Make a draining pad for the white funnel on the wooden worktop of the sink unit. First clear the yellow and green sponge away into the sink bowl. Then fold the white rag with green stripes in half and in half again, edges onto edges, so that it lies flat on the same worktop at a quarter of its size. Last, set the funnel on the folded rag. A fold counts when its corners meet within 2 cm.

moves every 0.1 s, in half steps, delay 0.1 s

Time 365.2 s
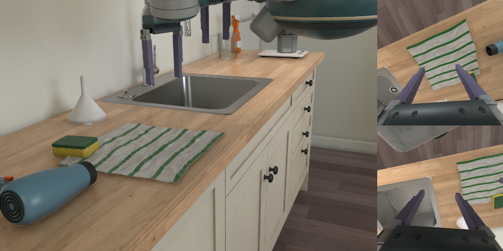C519 R516532528500600500434500425080e558488561 L483547474500600500433500425080e493499421

hold
R500504504500504500500 L490504500502498502500
R500512510498508500500 L476510499504492506500
R502522518494516498500e512502520 L458520497506486510500
R503530526492524498500e519498528 L440528495508482516500
R503534534492530498500e523500532 L422538494510478520500
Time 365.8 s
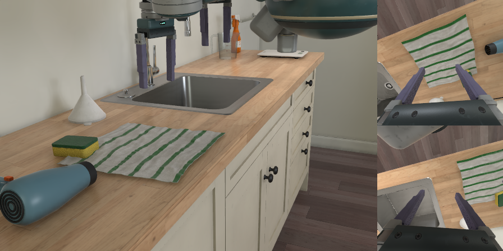C519 R516535530500600498428499431080e559489563 L477549474495600503438499421080e494497419

R503540538490534498500e527508533 L408546492512474522500
R503544540490536498500e527520531 L398550492512474522500e504504492
R503544540490536496500 L396554490510478520500e498524506
R501544540490536496500 L394554490510482516500
R501544540490536498500 L398558490508484514500
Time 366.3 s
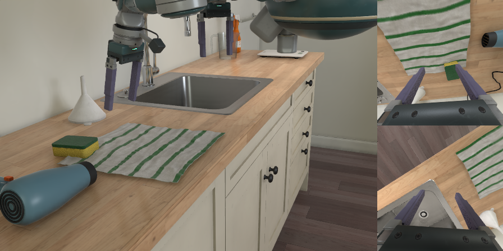C519 R517545539501599489411496455080e565492571 L454561472478597509455499411080e495498418

R501538536490532498500 L406550492506486514500
R503532532492528498500 L420546494504490512500
R501526524494522498500 L438534495504492508500
R500518516496514500500 L458524497504494506500
R498510510498508500500 L474512499
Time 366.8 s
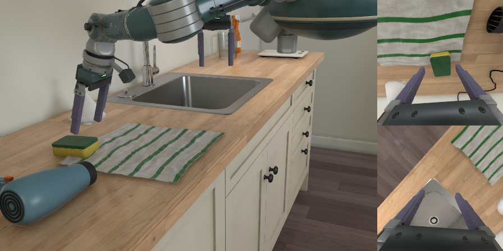C519 R517553547499598482403495478080e570498575 L434573470470595512464500407080e493508424

R500504504 L488506500
hold
hold
R500500500
L500504500
L500520500500498500500
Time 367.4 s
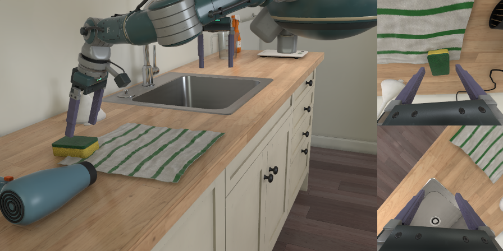C519 R517554548498598481402495480080e571499576 L432574470468594512465500406080e492510426

L502538500
L502552502500498502500
L500554502
L500548502
L500534500
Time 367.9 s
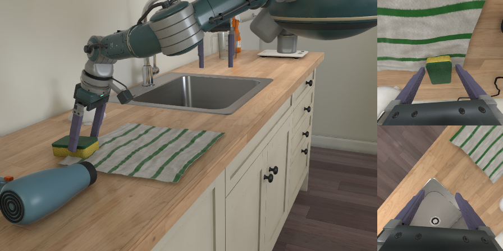C519 R517554548498598481402495480080e571499575 L432585470467594512466500406080e493515429

L500518500
hold
hold
L500500500500498500461
hold
hold
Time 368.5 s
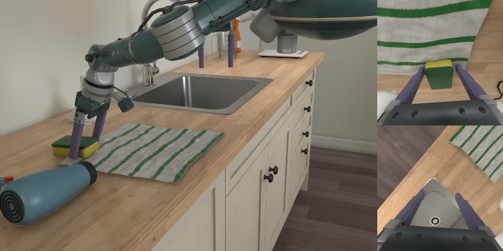C519 R517554548498598481402495480080e571499575 L432587470467594512466500406080e493516429

hold
hold
hold
hold
hold
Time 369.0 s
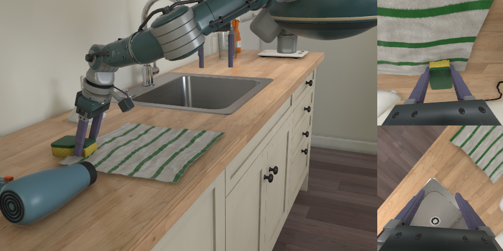C519 R517554548498598481402495480080e571499575 L432587470467594512467500406044e493516429

hold
L500500500500500500496
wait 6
R500500500498502500500 L500482500
R500502498498504500500 L502462502
R498502496498506500500 L508442506500502500500
R498502496498506500500 L518434512500506500500
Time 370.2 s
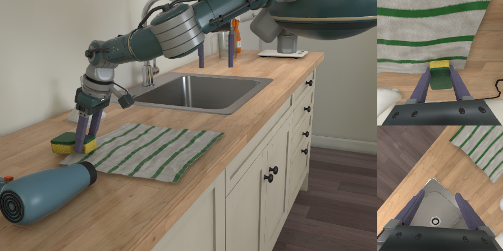C519 R517554548498598480402494481080e571499576 L432584470467594512467500406043e493514428

R498504496498508500500 L530448521500518500500
R498504494498510500500 L539470529500530500500
R498504494496510498500 L549488535500536498500
R496504492496512498500 L555494541500538498500
R496506492496514500500 L559500543500538498500
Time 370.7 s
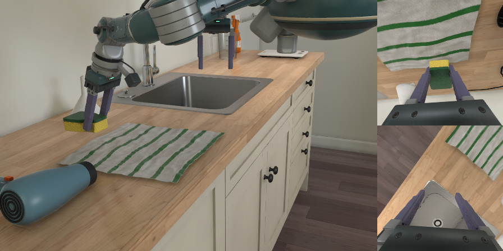C519 R517555546497598479401495489080e571500576 L440573476469594517451500413043e493508423

R496506492496514500500 L561500543500540500500
R498506492496516498500 L561500543500540500500
R496506490496516498500 L561500543500540500500
R496506490496516500500 L563500543500540498500
R496506492494516500500 L563500543500538498500
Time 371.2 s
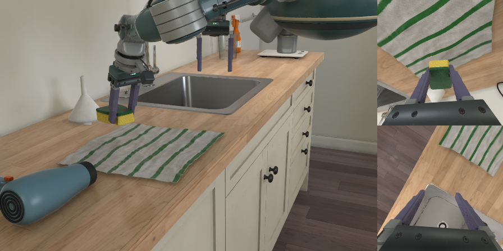C519 R516557544495597476400496502080e572502575 L455573486477594526425499434043e494508422

R496506492494516500500 L563498543500538500500
R496508490494516498500 L561498543500538500500
R496508490496514498500 L563498543500540500500
R496508490496516498500 L563500543500540498500
R496508490496516500500 L563500543500540498500
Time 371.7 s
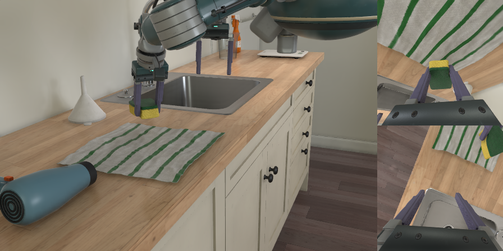C519 R515558542493596472401497515080e572503575 L470573497486594531407499463043e494511425

R496508490496516500500 L563500541500538498500
R496508490496514500500 L563498541500538500500
R496506490496512500500 L561498541502538500500
R496506492496512498500 L563498541502540500500
R496506494496512498500 L563498541500540500500
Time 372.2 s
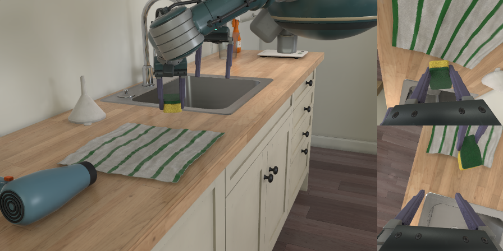C519 R514560540489595470404498528080e573505575 L486573507498594534400499495043e493517431

R496506494496510500500 L561500541500538498500
R498504494498508500500 L559500539500536498500
R498502496498506500500 L553500533500532500500
R498502496498504500500 L543498527500528500500
R500502498498504500500 L530498519500520500500
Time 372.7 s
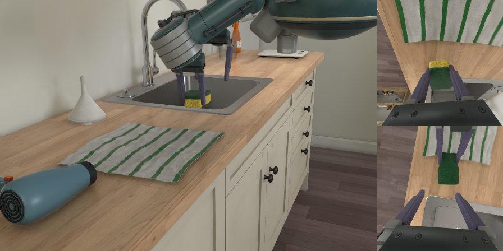C519 R513561538488594469406499535080e573506575 L501573517509594533404500527043e492522442

R500502498 L520500514500514500500
L512500506
hold
hold
L500500500
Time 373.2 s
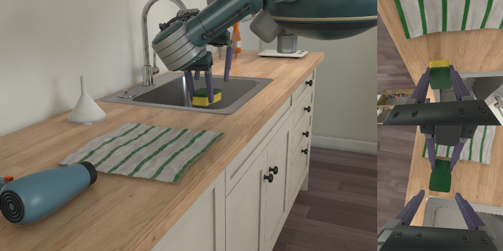C519 R513562538487594468407500537080e573507575 L506572520512594532407499537043e492524446

hold
R498508494
R494520486
R491534476
R489542470
R489542472
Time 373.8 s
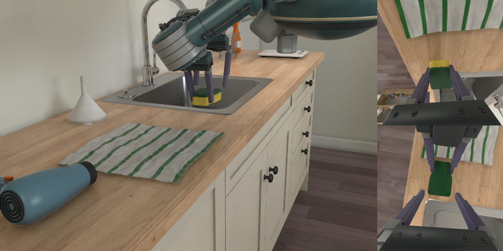C519 R511566535487594468407500537080e572509573 L506572520512594532407500537043e492524446

R490534478
R494522486500502500500
hold
hold
hold
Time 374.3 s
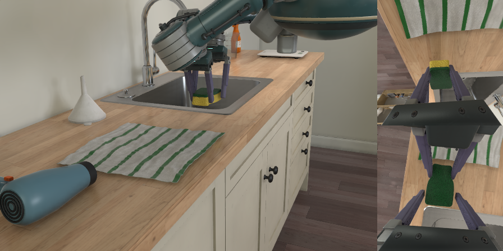C519 R510572531487594468407500538080e569512570 L506572520512594532407500537043e492524446

R500500500500500500461
hold
hold
hold
hold
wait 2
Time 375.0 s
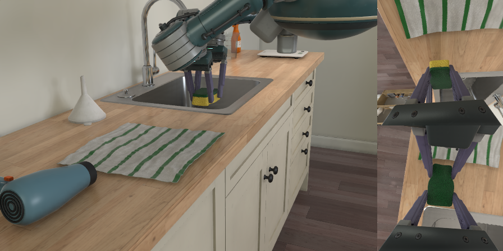C519 R510572531487594468407500538055e569512570 L506572520512594532407500537043e492524446

hold
hold
hold
R500500500500500500496
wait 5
L500500500500500500537
hold
hold
hold
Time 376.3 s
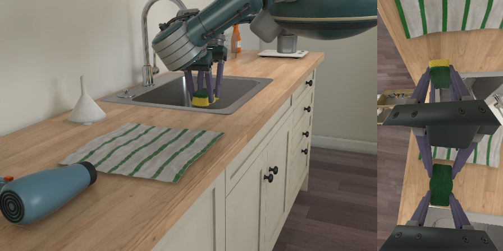C519 R510572531487594468407500538043e569512570 L506572520512594532407500537043e492524446

hold
hold
hold
hold
Le496490500
